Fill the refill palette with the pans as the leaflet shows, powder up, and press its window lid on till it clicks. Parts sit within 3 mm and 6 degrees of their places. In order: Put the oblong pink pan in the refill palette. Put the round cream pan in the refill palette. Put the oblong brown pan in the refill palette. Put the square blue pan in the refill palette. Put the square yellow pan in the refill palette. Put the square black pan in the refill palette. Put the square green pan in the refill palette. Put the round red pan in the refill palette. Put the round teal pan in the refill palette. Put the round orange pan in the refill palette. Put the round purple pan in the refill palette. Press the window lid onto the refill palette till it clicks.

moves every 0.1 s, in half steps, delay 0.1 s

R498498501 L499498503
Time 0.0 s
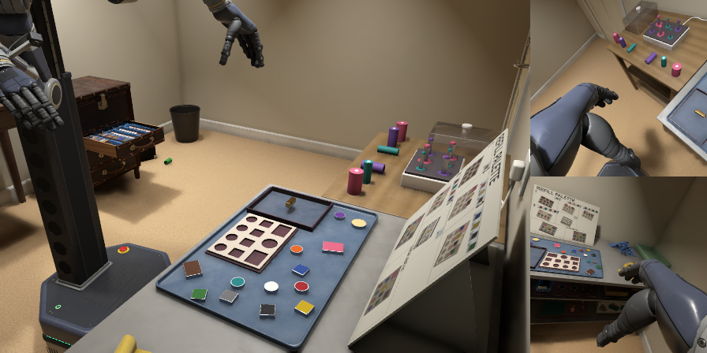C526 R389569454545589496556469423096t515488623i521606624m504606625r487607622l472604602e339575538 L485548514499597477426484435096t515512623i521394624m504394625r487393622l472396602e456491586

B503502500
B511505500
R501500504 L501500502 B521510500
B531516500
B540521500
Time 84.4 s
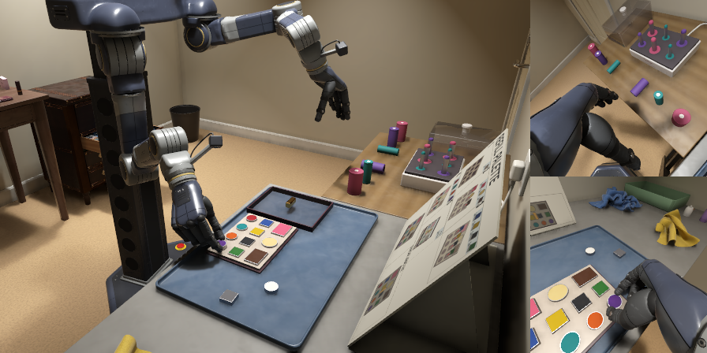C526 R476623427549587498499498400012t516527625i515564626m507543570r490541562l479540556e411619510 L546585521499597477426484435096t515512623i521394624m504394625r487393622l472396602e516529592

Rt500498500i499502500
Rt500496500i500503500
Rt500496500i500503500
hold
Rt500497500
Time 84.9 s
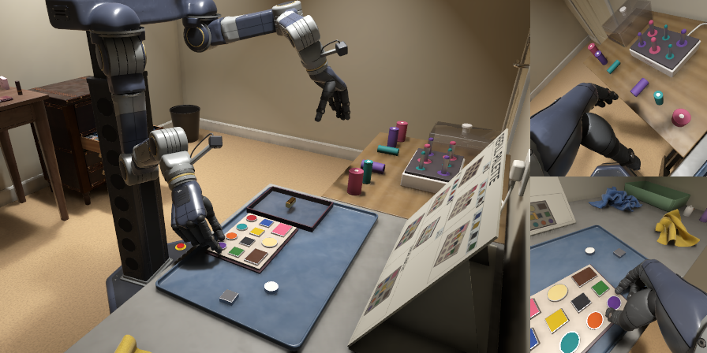C526 R476623427549587498499498400016t516524625i515568626m507543570r490541562l479540556e411619510 L546585521499597477426484435096t515512623i521394624m504394625r487393622l472396602e516529592

hold
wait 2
R511482515500504500500
R525466532500510500500t499495500i500505500m500500501r500500501l500500501
R542464551501516502500t499494500i500509500m500500502r500500502l500500502
R556472566501520502500
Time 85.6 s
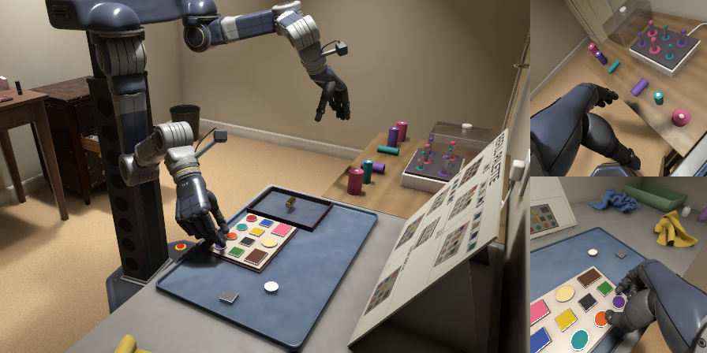C526 R479620430549587496495498400020t516521625i515569626m507543570r490541562l479540556e412619509 L546585521499597477426484435096t515512623i521394624m504394625r487393622l472396602e516529592

R560480573501522502500m500500503r500500502l500500502
R562486572500524500500r500500502e530494471
R562490572500524500500
R562494572501522502500m500500501r500499501
R564498574501522502500
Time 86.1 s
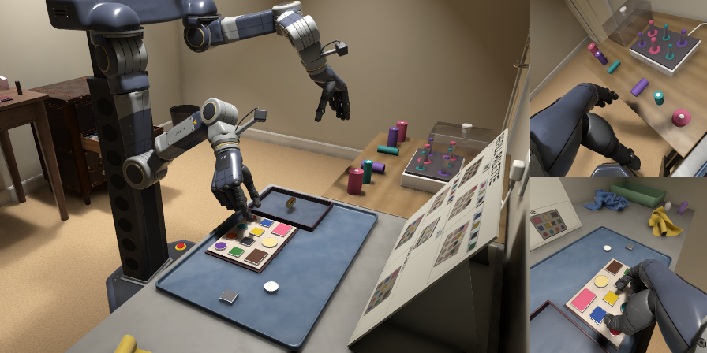C526 R495615449546588486474498403030t515516625i515578626m507543573r490541565l478539559e419618504 L546585521499597477426484435096t515512623i521394624m504394625r487393622l472396602e516529592

R564500574501522502500t500501500
R561502570503522501500
R553506565502520499500
R539510548500514500500
R525514532500510500500
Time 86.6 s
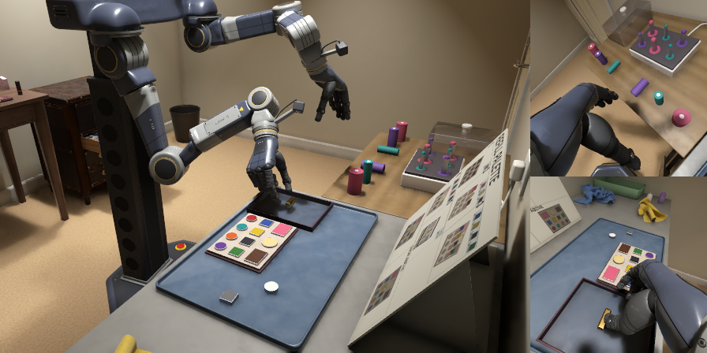C526 R512616468541588477454498411029t515516625i515578626m507543574r491540566l478539559e437613501 L546585521499597477426484435096t515512623i521394624m504394625r487393622l472396602e516529592

R511508515
R501502504
hold
hold
hold
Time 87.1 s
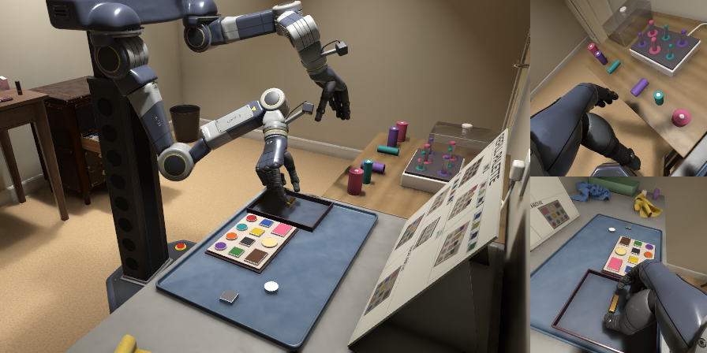C526 R516618472540588475450498413029t515516625i515578626m507543574r491540566l478539559e441611502 L546585521499597477426484435096t515512623i521394624m504394625r487393622l472396602e516529592

hold
R498514501
R499526498
R499522498
R498512501
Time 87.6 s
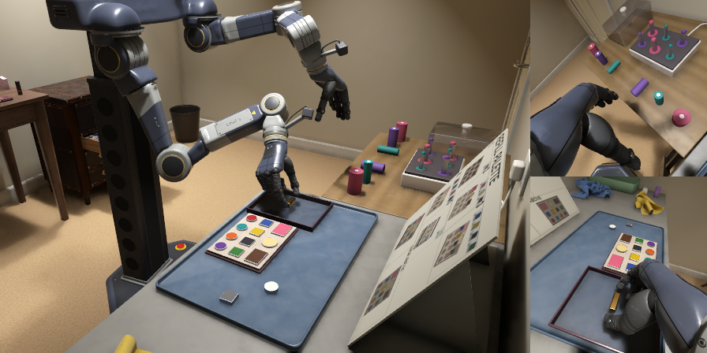C526 R516621471540588475450498413029t515516625i515578626m507543574r491540566l478539559e439612502 L546585521499597477426484435096t515512623i521394624m504394625r487393622l472396602e516529592

hold
hold
Rt500504500i500495500
Rt500505500i500494500
Ri500494500
Rt499505500i500493500
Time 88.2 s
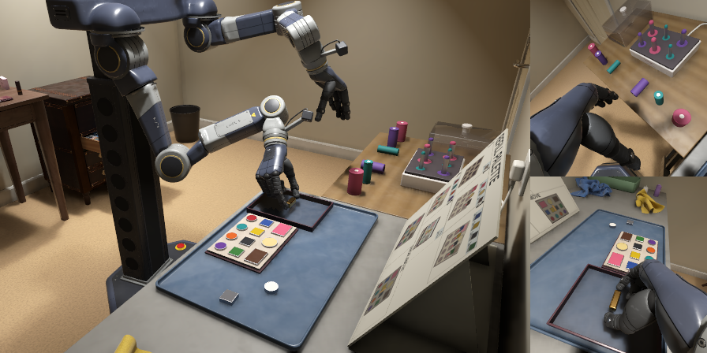C526 R516622471540588475450498413025t516518625i515574626m507543574r491540566l478539559e439612502 L546585521499597477426484435096t515512623i521394624m504394625r487393622l472396602e516529592

Rt499505500i500498500
Rt499505499
Rt499506499
Rt499503499
Rt500505499i501491498
R498500501t500510498i501485497m500500497r500500498l501500498
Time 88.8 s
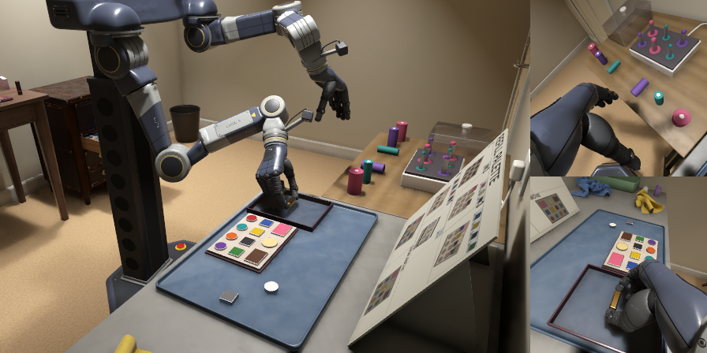C526 R516622471540588475450498413019t516524624i515572626m507543574r491540566l478540559e439612502 L546585521499597477426484435096t515512623i521394624m504394625r487393622l472396602e516529592

R498498501t501514497i502482496r500500497
R498488501t501515497m500500497l501501497
R498474501500498500500m500500497r500500497
R494464494500492500500t500511498i501490498m500500497r500500497l500500498
R489464485500482500500t500507499i501493499m500500497l500500498
R484472478500472500500t500509498i501492498m500500497r499500497l500500498
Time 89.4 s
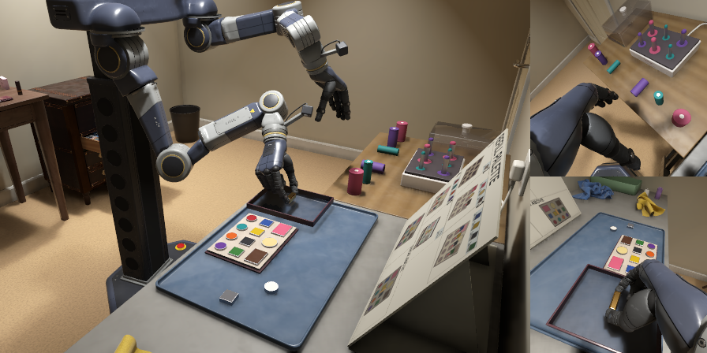C526 R515618471541588477453498412018t516524625i515569626m507543569r491540561l479540556e439612502 L546585521499597477426484435096t515512623i521394624m504394625r487393622l472396602e516529592

R480480473500468500500t501510498i502490498m500500497l500501498
R480486471500466500500t501512497i501488497m500500497r500501497l500501498
R480490471500464500500t501513497i501487497m500500497r500501498l500501498
R478492471500464500500t502515496i502485496m500501498l500501498
R478494471499464498500r500501499
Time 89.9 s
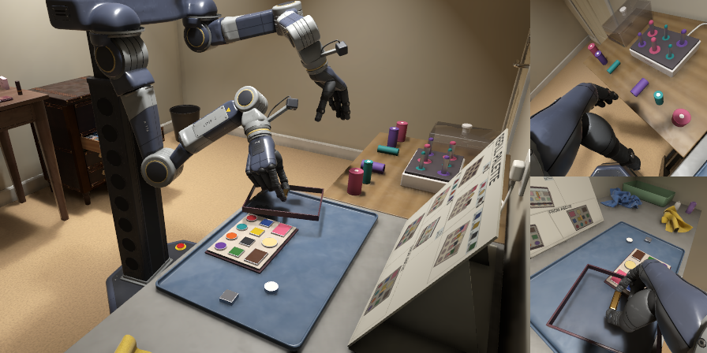C526 R511613464545589491482499402018t515524624i514570626m507543565r490541558l478541552e429615500 L546585521499597477426484435096t515512623i521394624m504394625r487393622l472396602e516529592

R480494471499464498500m500501499
R480496473500464500500m500501499r500501499
R480496471500466500500r499501499
R480498471499466498500
R480498471499464498500
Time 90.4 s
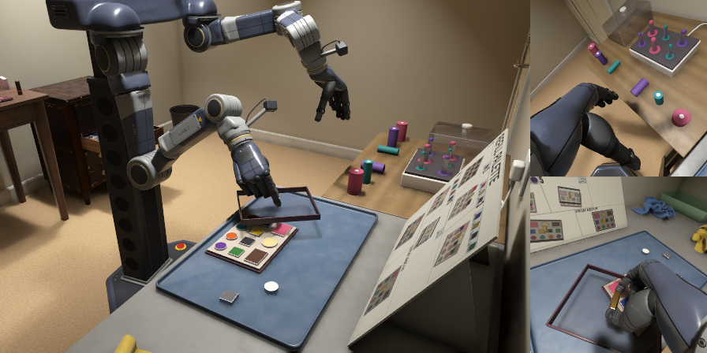C526 R506612456546589507516499401018t516524624i515569626m507545563r490542556l478542551e421617502 L546585521499597477426484435096t515512623i521394624m504394625r487393622l472396602e516529592

R480500473500464500500
R482502472498464501500
R482502472498464501500e496494476
R482500470500464500500
R482502472500464500500
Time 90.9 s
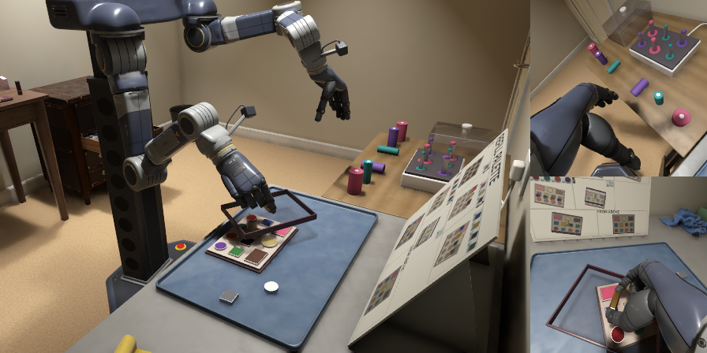C526 R501613448541589522548499412018t516524624i515569626m507545563r490542556l478542551e419617499 L546585521499597477426484435096t515512623i521394624m504394625r487393622l472396602e516529592

R482502472499464498500
R480504473499466498500
R482506472500466500500
R484506476500466500500
R484506478500470500500
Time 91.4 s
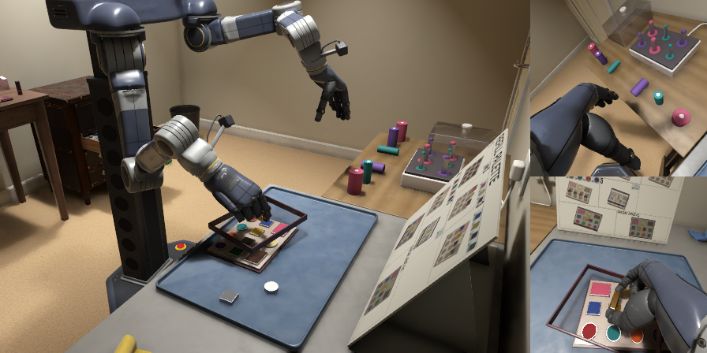C526 R496615440532588534575499433018t516524624i515569626m507545563r490542556l478542551e420614489 L546585521499597477426484435096t515512623i521394624m504394625r487393622l472396602e516529592

R488508483500476500500
R492508488500484500500
R494508496500490500500
hold
R498498501
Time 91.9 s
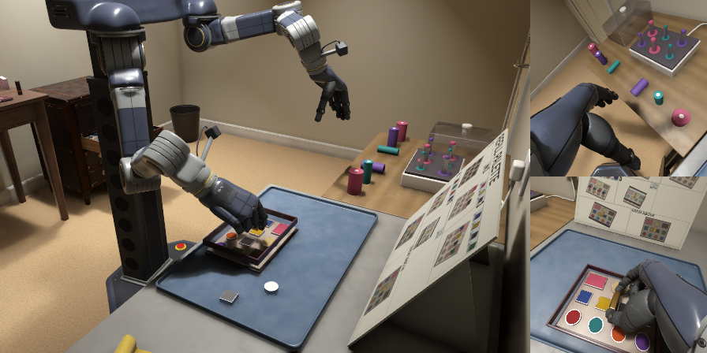C526 R493617436524588541587499450018t516524624i515569626m507545563r490542556l478542551e421611483 L546585520499597477426484435096t515512623i521394624m504394625r487393622l472396602e516529592

hold
hold
R503502501497500499500
R504504499
R501506502497500499500
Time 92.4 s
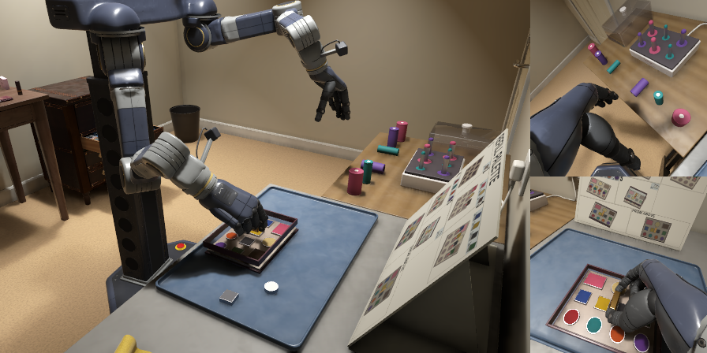C526 R493618435525588540587498450018t516524624i515569626m507545563r490542556l478542551e421611483 L546585521499597477426484435096t515512623i521394624m504394625r487393622l472396602e516529592

R499504503
R499504503
R499504503
R499504503
R499502503
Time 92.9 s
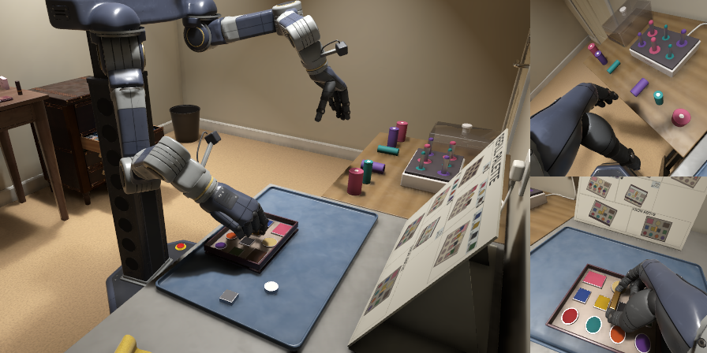C526 R494620435525589539587497450018t516524624i515569626m507545563r490542556l478542551e420612484 L546585521499597477426484435096t515512623i521394624m504394625r487393622l472396602e516529592

R499502503
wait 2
R499508503
R499514503
R499516503
R499522503
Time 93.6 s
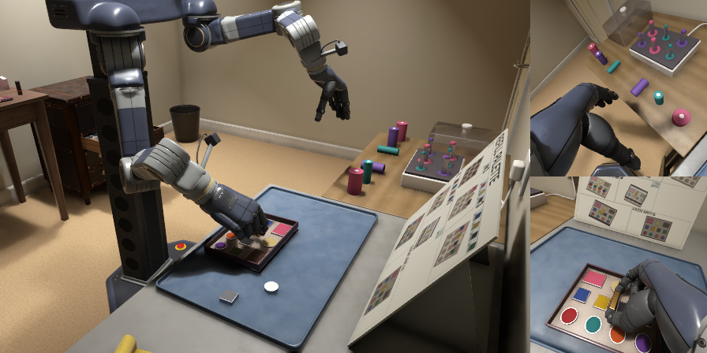C526 R494620435526589539587496450019t517523624i516569625m507545563r490542556l478542551e420612484 L546585521499597477426484435096t515512623i521394624m504394625r487393622l472396602e516529592

R499524503
R499526503
hold
hold
R499518504
